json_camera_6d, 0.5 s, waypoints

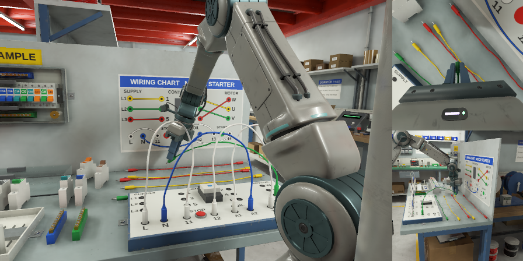R -85 88 830, -33 91 25, 38 -12 92, 10. Base. Camera 292, 2 -99 -14
{"arm": {"position": [-0.085, 0.088, 0.830], "rotation": [-0.864, -0.401, 0.304, 0.379, -0.119, 0.918], "gripper": 0.010}, "base": [0.000, 0.000, 0.000]}

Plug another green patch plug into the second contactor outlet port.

{"arm": {"position": [-0.058, 0.078, 0.788], "rotation": [-0.910, 0.269, 0.315, 0.290, -0.127, 0.948], "gripper": 0.000}, "base": [0.000, 0.000, 0.000]}
